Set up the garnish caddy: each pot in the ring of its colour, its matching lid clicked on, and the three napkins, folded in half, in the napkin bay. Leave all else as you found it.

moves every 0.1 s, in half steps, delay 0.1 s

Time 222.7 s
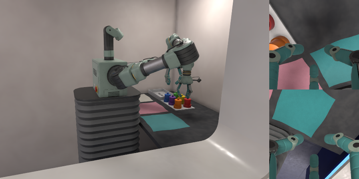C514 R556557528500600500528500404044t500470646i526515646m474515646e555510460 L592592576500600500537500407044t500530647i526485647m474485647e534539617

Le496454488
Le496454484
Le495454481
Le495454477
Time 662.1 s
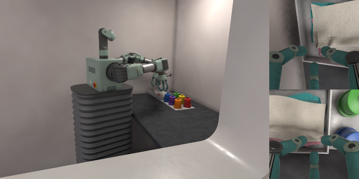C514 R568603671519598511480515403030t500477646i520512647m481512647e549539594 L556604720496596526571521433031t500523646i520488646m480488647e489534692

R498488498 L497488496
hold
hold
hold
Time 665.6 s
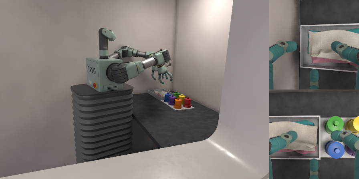C514 R574581669545587518485527405070t500457646i537521647m463521647e549523589 L562582713534589530572496431070t500543647i537479646m463479647e472520704

hold
hold
B500500500
R497498496 L498498498
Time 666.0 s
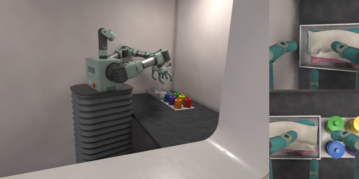C514 R575582669545587518485527405070t500457646i537521647m463521647e550523588 L563582712534589530572496431070t500543647i537479646m463479647e473520703

R495496491498502502500 L495496495498498502500
R494494485499502504500 L494494489497496505500
R495494479499504506500 L495494482497496507500
R495492468497504508500 L496492474495496509500
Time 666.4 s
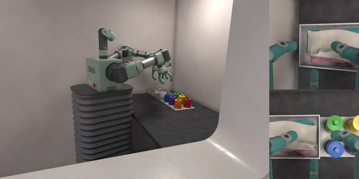C514 R574582668544588517484526405070t500457646i537521647m463521647e550523587 L562582712532590530573496431070t500543647i537479646m463479647e473519702

R494490460498506510500 L497490466495494509500
R493488453496508513500 L496488462494492511500
R490488449496508513500 L494488460494492513500
R490490447496508513500 L492490459492490513500
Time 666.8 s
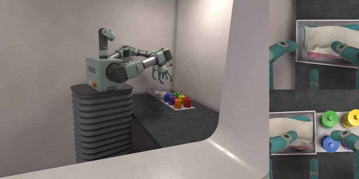C514 R573581663540591515480524405070t500457646i537521647m463521647e552521583 L562581708527592528575498434070t500543647i537479646m463479647e476518700

R488492447496508513500 L488492459494490511500
R486492447496508513500 L486494458494490511500
R482492448498510512500 L482492458495492509500
R480492448498510510500 L477492457495492509500
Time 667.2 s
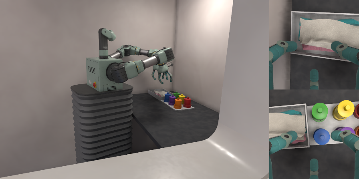C514 R572580654534594511474520406070t500457646i537521647m463521647e555519577 L560580701519595526579501438070t500543647i537479646m463479647e479516696

R480494448498510510500 L475494455495492507500
R478496449498508510500 L473494457495492507500
R478496449497508508500 L472496458497492505500
R478496449497508508500 L472496458497492505500
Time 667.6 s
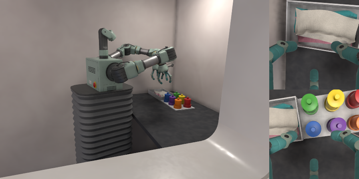C514 R568579646528596508468518407070t500457646i537521647m463521647e557518571 L556580695514596524581503442070t500543647i537479646m463479647e479514695

R478496449497510508500 L472496458497492505500
R479496451499510508500 L472494458497492507500
R479496451499510508500 L472494458497492507500
R479496451497508508500 L472494458497492507500
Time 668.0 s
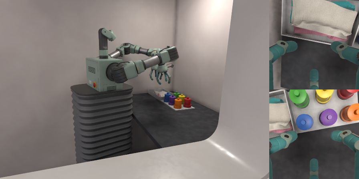C514 R565579638524597506462515409070t500457646i537521647m463521647e559517565 L552579688510597522584504445070t500543647i537479646m463479647e479512694

R478496449497508508500 L472496458495492505500
R476496449497508508500 L473496457495492505500
R476496449497510508500 L472496458497492505500
R477496451497510507500 L472496460497492505500
